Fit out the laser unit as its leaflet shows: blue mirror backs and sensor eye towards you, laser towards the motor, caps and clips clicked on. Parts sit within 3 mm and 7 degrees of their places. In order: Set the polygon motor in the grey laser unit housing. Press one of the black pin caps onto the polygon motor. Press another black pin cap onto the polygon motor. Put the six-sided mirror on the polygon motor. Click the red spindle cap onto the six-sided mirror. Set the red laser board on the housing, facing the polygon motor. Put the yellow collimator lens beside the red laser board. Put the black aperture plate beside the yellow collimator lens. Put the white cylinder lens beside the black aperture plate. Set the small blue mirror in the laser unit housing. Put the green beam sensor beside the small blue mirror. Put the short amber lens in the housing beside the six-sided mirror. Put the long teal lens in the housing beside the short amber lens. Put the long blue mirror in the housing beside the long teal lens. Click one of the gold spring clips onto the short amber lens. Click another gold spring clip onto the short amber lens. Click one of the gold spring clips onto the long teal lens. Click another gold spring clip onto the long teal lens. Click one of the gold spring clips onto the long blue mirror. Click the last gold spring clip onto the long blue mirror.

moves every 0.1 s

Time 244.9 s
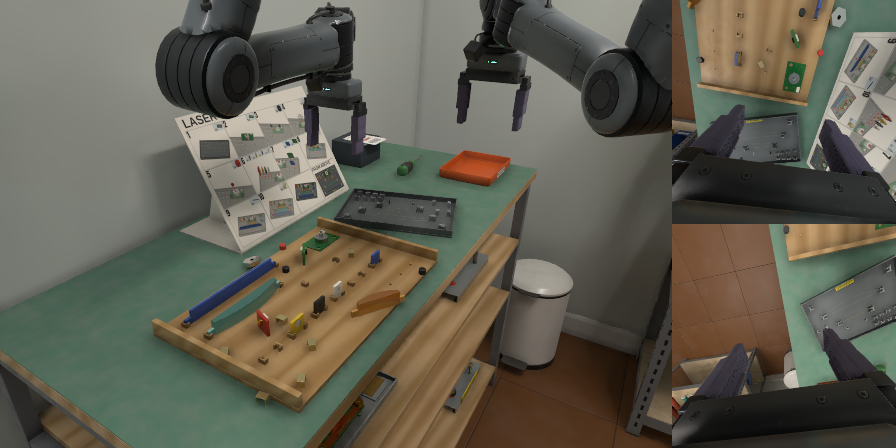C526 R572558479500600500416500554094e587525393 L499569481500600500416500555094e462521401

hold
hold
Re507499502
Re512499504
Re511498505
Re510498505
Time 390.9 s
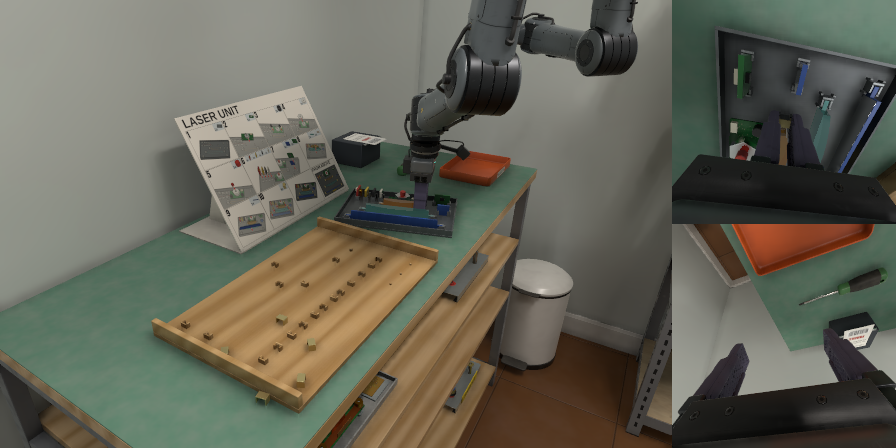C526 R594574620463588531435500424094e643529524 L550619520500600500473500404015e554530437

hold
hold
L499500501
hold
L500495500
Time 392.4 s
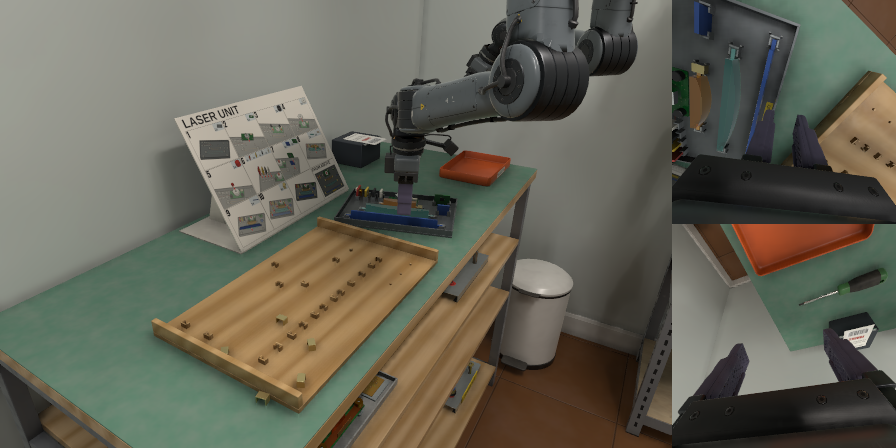C526 R594574620463588531435500424094e643529524 L535608489500600500485500401026e566525409

L473500444499494500500
L472500443499493500500
L473501443500493500500
L473500443500494500500e518494493
L472500443500494501500
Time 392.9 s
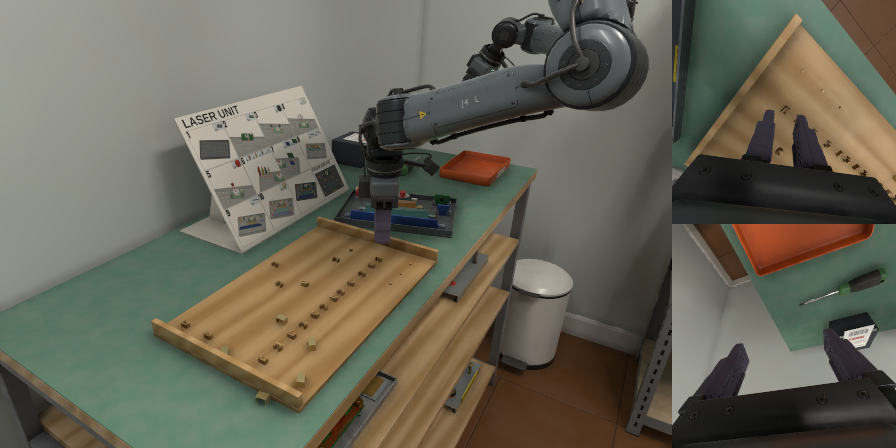C526 R595574620463588531435500424094e643529524 L520608457500600500497500400026e578520401

L471500443499494501500
L472500443499494500500
L472500444500493500500
L473500444500493500500
L472500443500494500500e480499489
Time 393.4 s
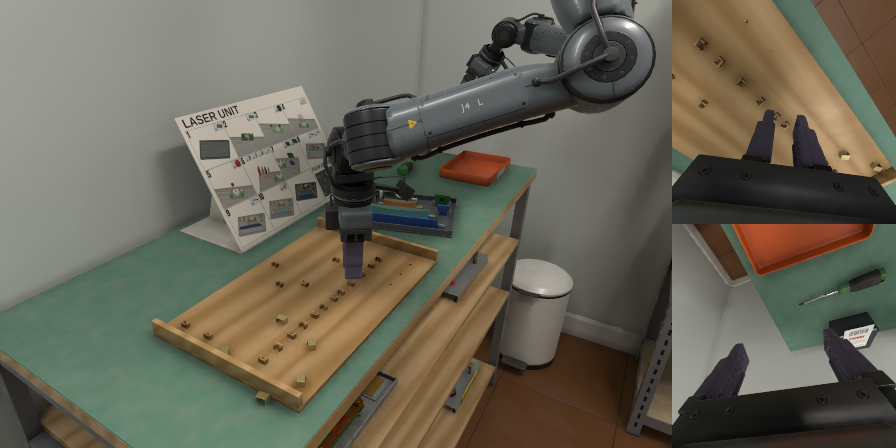C526 R594574620463588531435500424094e643530524 L507608429500600500508500400026e577520400

L472500444500494500500e476497486
L474499447499494500500
L478500455499495500500
L482502466500496500500
L487505474
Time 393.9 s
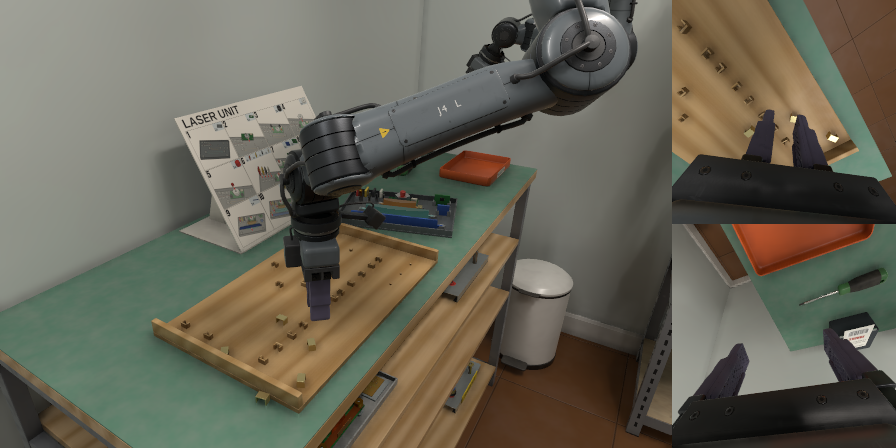C526 R594574620463588531435500424094e643530524 L492608400500600500519500402026e565518394

L493507484499499500500
L497508493499499500500
L499506499
hold
hold
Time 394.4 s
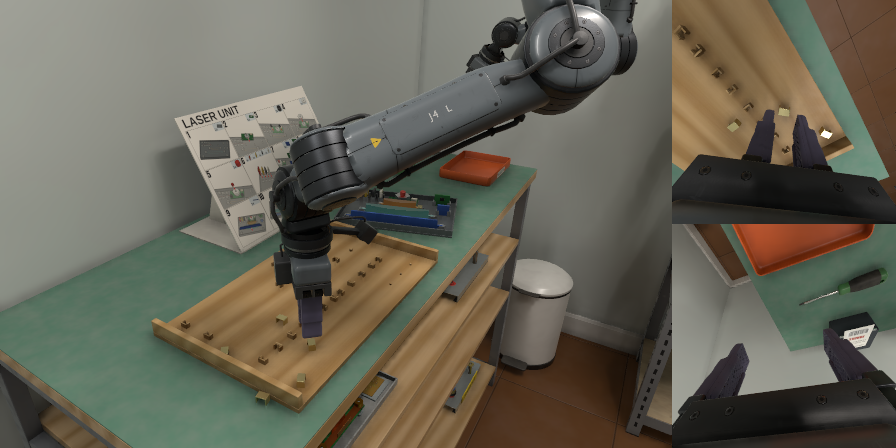C526 R594574620463588531435500424094e643530524 L490611395500600500520500402026e563517392

L501501500
L501507500
L500512500
L499513501
L500512500
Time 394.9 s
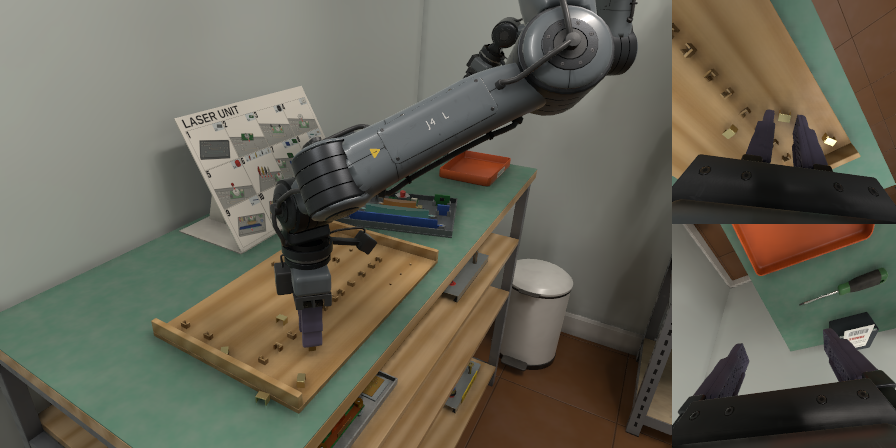C526 R594574620463588531435500424094e643530524 L490616395500600500520500402026e561517393

L501509500
L500506500
hold
hold
L500500500500500500474
hold
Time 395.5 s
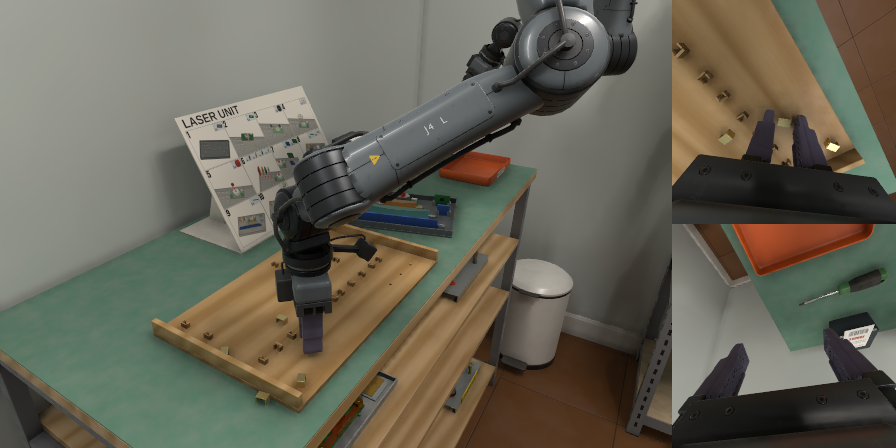C526 R594574620463588531435500424094e643530524 L490618395500600500520500402026e561518393

hold
hold
hold
hold
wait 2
L500489500
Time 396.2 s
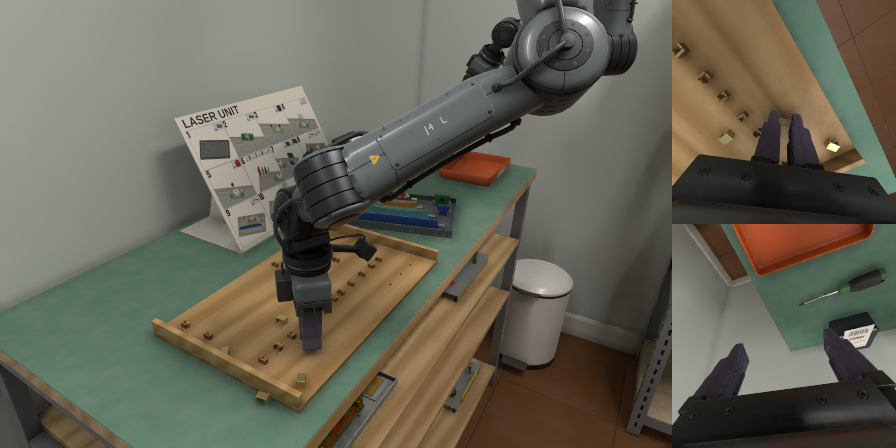C526 R594574620463588531435500424094e643530524 L490618395500600500520500402015e561518393

L501478501
L502473506
L505474515500501500500
L508483530500503500500
L512493544500505499500
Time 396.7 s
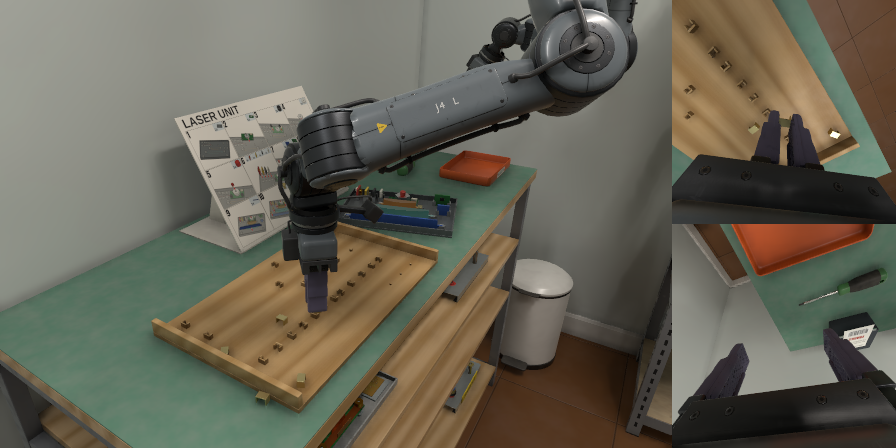C526 R594574620463588531435500424094e643530524 L492606402500600499518500402015e566518395

L515499556501506499500
L517500561501506500500
L518500562500506500500
L518500562500507500500
L517500562501507500500
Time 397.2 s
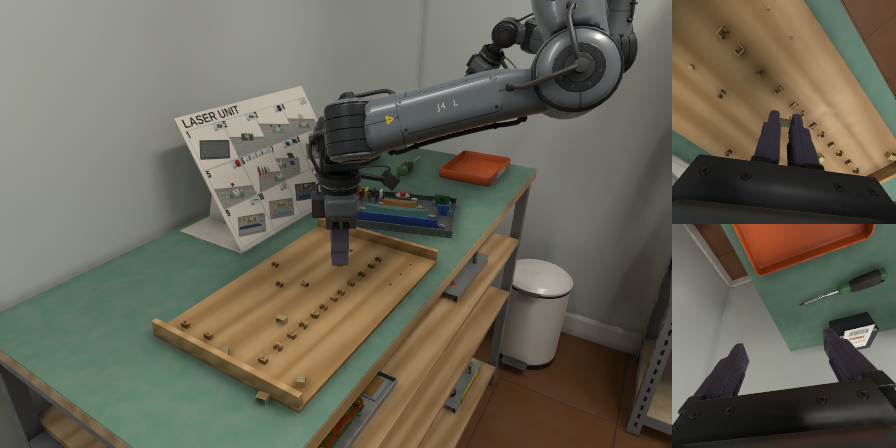C526 R594574620463588531435500424094e643530524 L502606438500600500505500400015e572523405

L517500561501506500500
L517500562500506500500
L517500562500507500500
L517500562501507500500
L517500561501506500500
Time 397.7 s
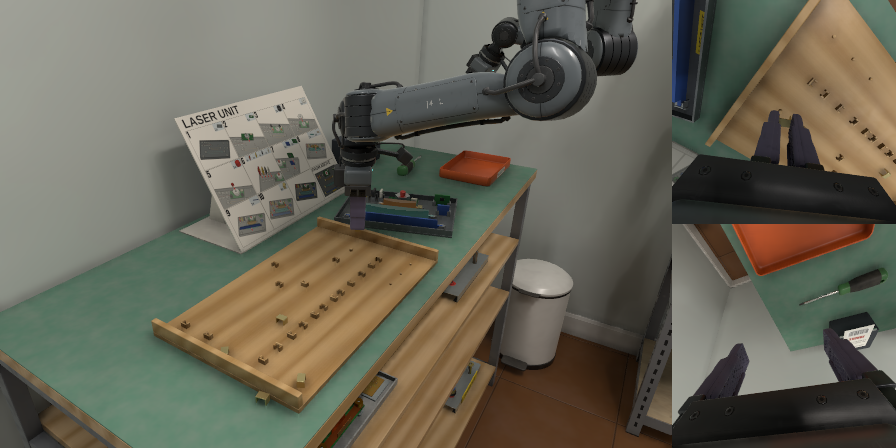C526 R594574620463588531435500424094e643530524 L511606472500600500493500400015e569526412

L518500562500506500500
L518500562500507500500
L517500562501507500500e474506529
L517500561501506500500
L516500561501506500500
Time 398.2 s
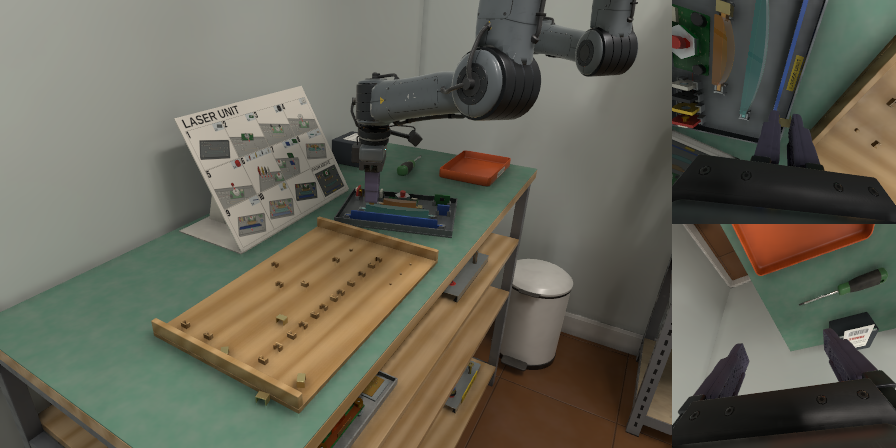C526 R594574620463588531435500424094e643529523 L521606506500600500481500402015e556529426

L517500559501506500500
L514503549500505500500
L511507537500504500500
L506514522501503500500
L503519510
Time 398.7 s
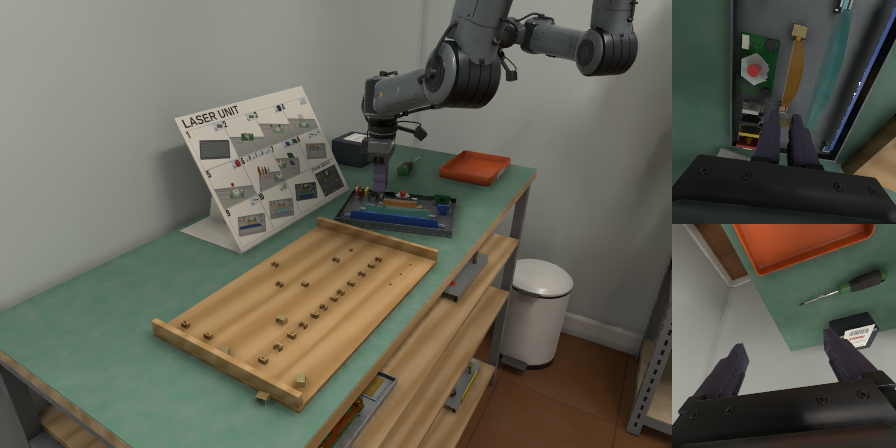C526 R595574620463588531435500424094e643529523 L526611527500600500473500404015e548529445

L501517502
L500511500
L499505500500500500500
hold
hold
hold
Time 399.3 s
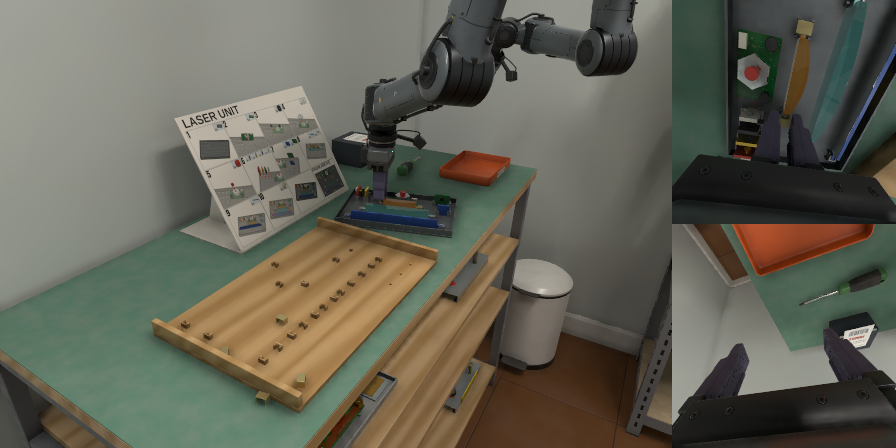C526 R594574620463588531435500424094e643529524 L526615528500600501473501404015e546528446

L500502499
L500503499
L499505500
L499506500
L500507500
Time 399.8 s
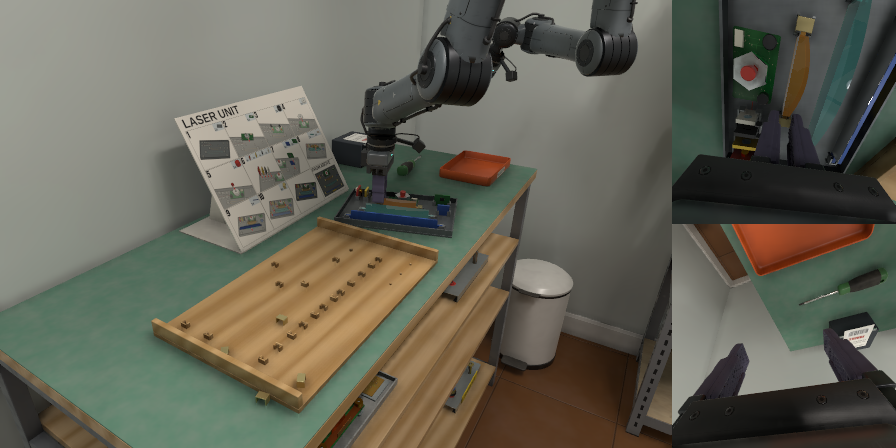C526 R594574620463588531435500424094e643529524 L526617527500600500473500404015e546528447

L501508500
L500507500
L500505500
hold
L500506500
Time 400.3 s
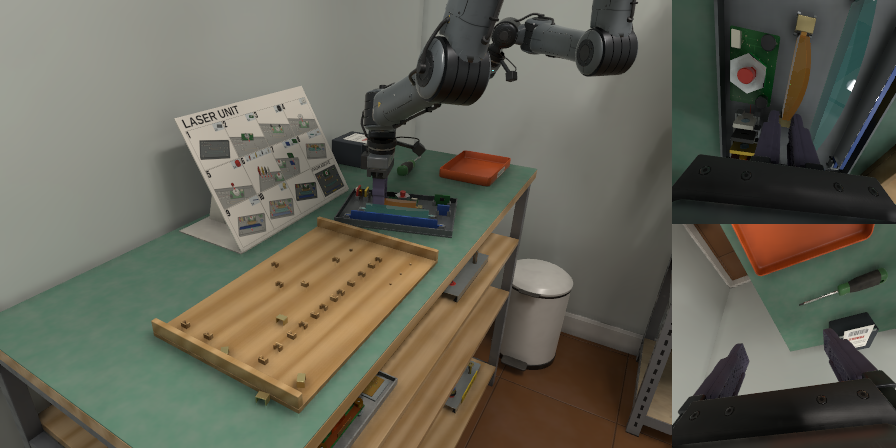C526 R594574620463588531435500424094e643529524 L526619527500600500473500404015e545528448

hold
hold
L500500501
hold
hold
hold
L500500500
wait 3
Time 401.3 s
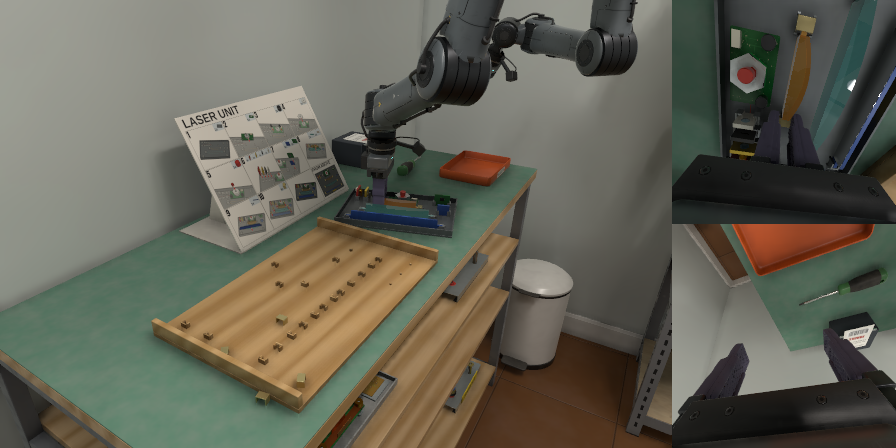C526 R594574620463588531435500424094e643530524 L526619527500600501473501404015e545528447

L500500500500500500510
L500500500500500500506
hold
hold
hold
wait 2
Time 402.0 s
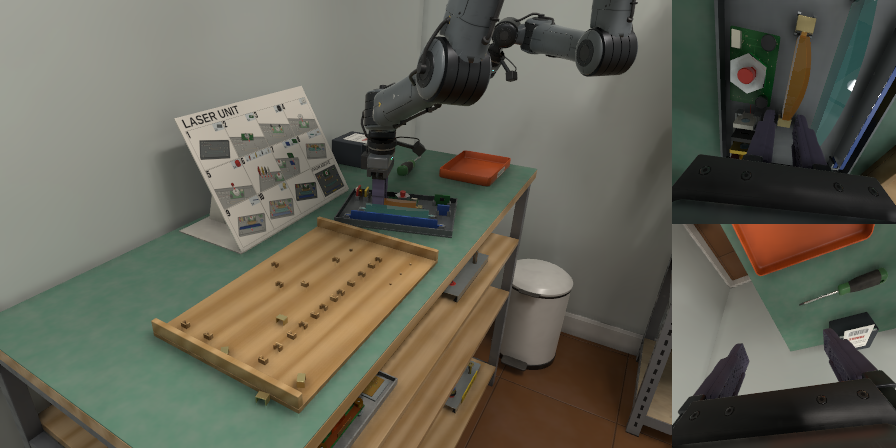C526 R594574620463588531435500424094e643530524 L526619527500600501473501404025e545528447

hold
L500498500
L500491500
L500483499
L499477494
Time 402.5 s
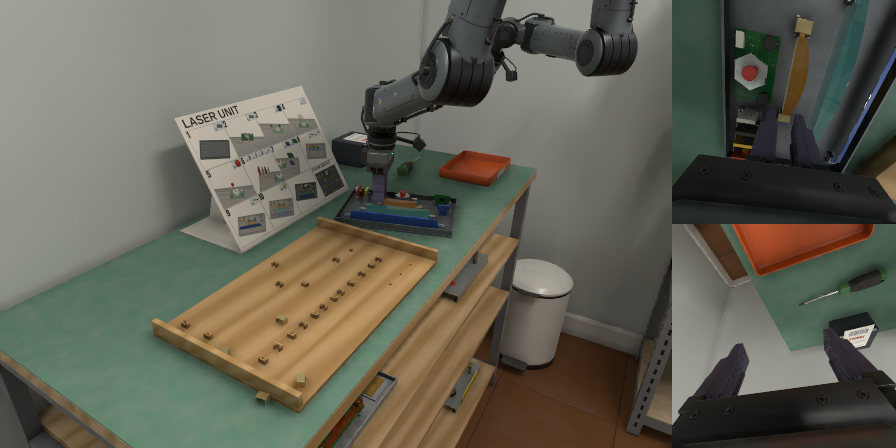C526 R594574620463588531435500424094e643529524 L526615527500600501473501404021e547528446

L497477486499500500505
L493486472499499500500
L489495459500498500500
L486499446500497499500
L484500440500497500500
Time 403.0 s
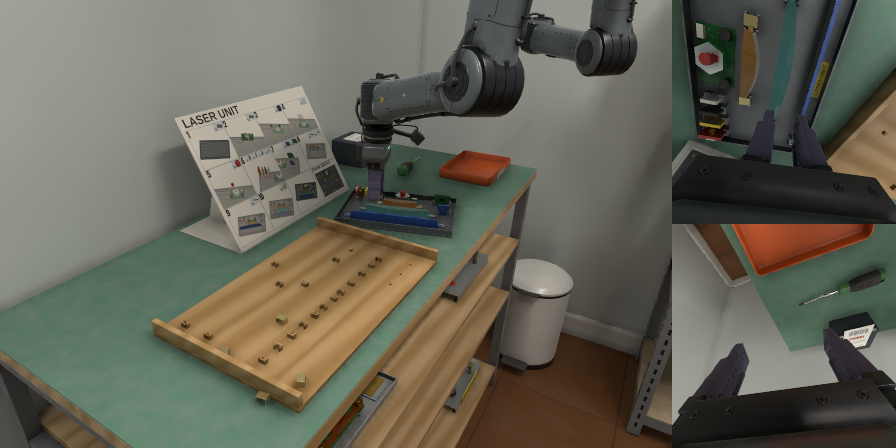C526 R594574620463588531435500424094e643530524 L522608513500600501475501403026e554529431

L484501438500497500500
L484501438499497500500e516494464
L484500438499497500500e515492467
L483500438500497500500e516491471
L484501438500496500500e516491474
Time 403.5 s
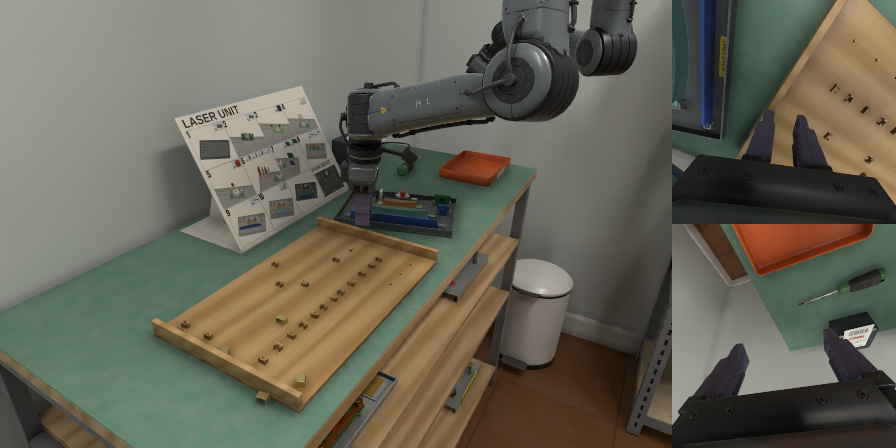C526 R594574620463588531435500424094e643529524 L513608475500600501481501402026e564526411

L484501439500496500500e513491477
L484500439500497500500e509491479
L484500438499497500500e505490479
L484500438499497500500
L484500438500497500500
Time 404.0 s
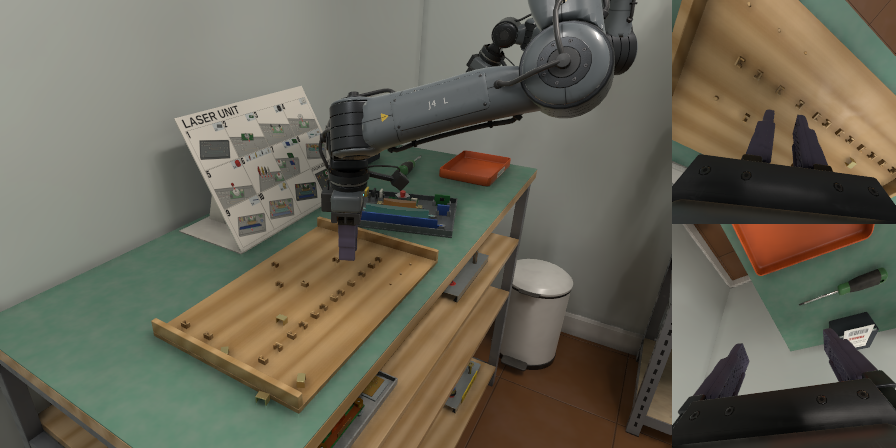C526 R594574620463588531435500424094e643530524 L504608441500600500488500401026e569520399

L484500438500497500500
L484500438499497500500
L483500439499497500500
L484500439500497500500
L483500438500497500500
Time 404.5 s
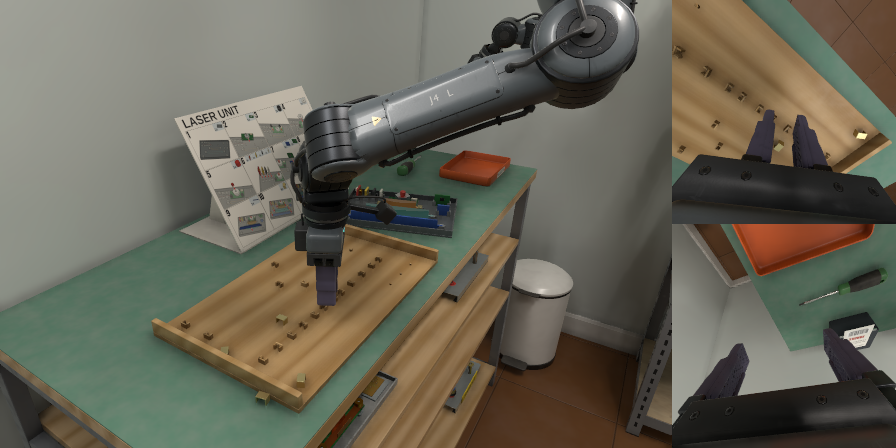C526 R594574620463588531435500424094e643530524 L495608407500600500493500400026e565514387

L485500440500497500500
L486499447500497500500
L488500455499497500500
L491503466
L494506477500499500500
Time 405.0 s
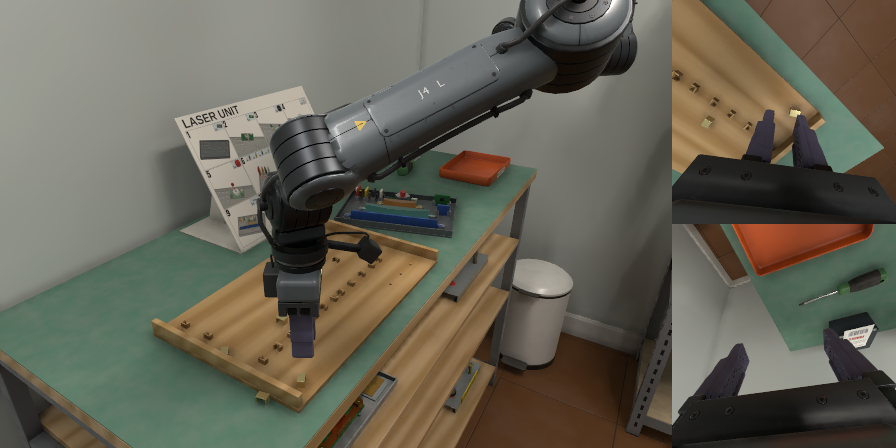C526 R594574620463588531435500424094e643530524 L489608381500600500498500400026e557508380

L497508489
L498508496
hold
hold
L501501500
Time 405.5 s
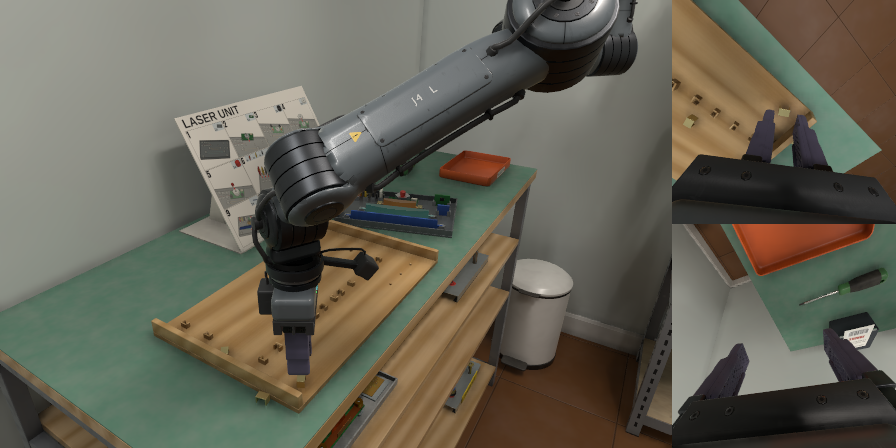C526 R594574620463588531435500424094e643530524 L488611377500600501499501400026e554508380

L501507500500501501500
L501512501500503501500
L501513501
L500512500
L500509500
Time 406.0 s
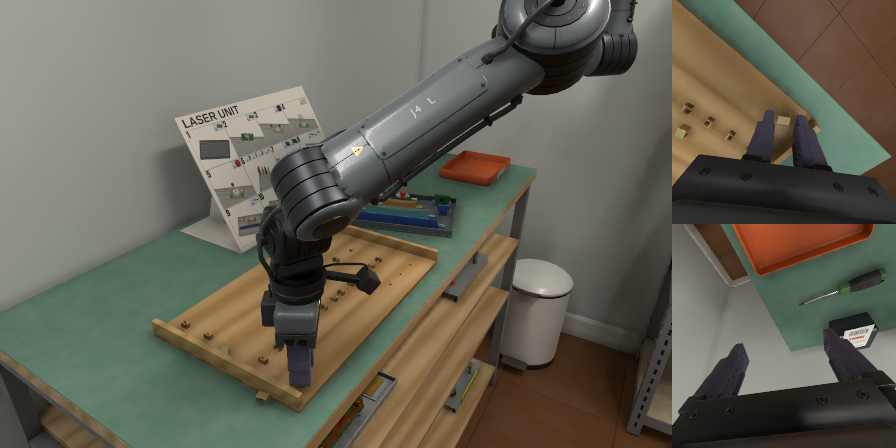C526 R594574620463588531435500424094e643530524 L488616377500600500496500400026e553509382

L500506500
L500503500
hold
hold
L500500500500500500474
hold
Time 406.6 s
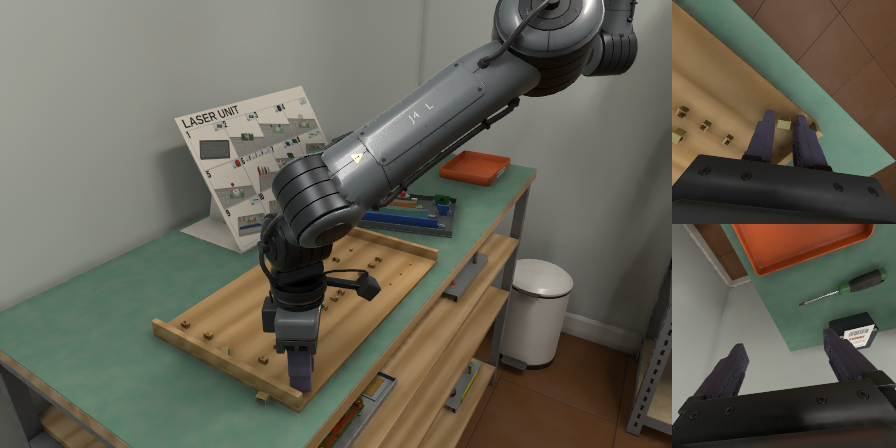C526 R594574620463588531435500424094e643530524 L488619377500600500496500400026e553509382

hold
hold
hold
hold
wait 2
L500489500
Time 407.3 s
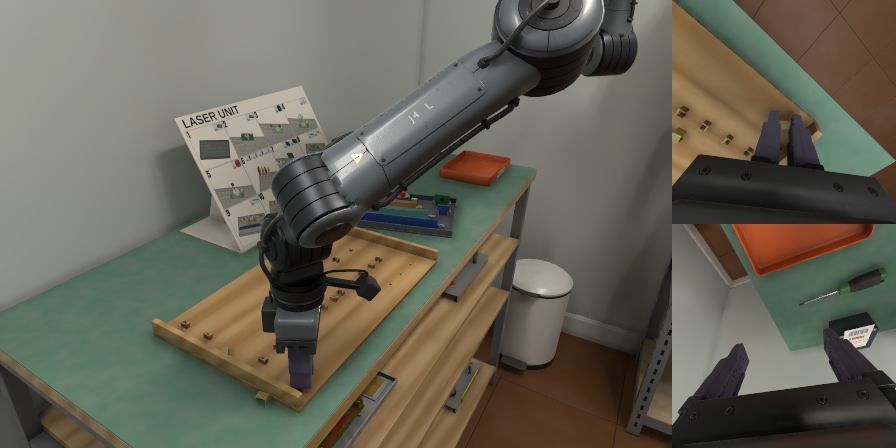C526 R594574620463588531435500424094e643530524 L488618377500600500496500400015e552509382

L501478501
L503473505
L507474513500501499500
L514483527500502499500
L521493539500502500500
